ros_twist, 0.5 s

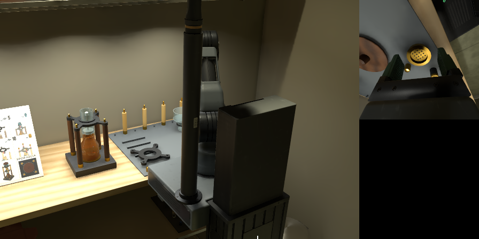R 343 -150 48, -6 -12 -99, -89 45 0, 76. Base. Camera -929 735 880, 78 -47 -41, -51 -86 2

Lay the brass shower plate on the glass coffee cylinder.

twist: {linear: {x: 0.005, y: -0.003, z: -0.051}, angular: {x: -0.02, y: 0.01, z: 0.00}}
gripper: {position: 0.036}
cmd_vel: {linear: {x: 0.000, y: 0.000}, angular: {z: 0.000}}
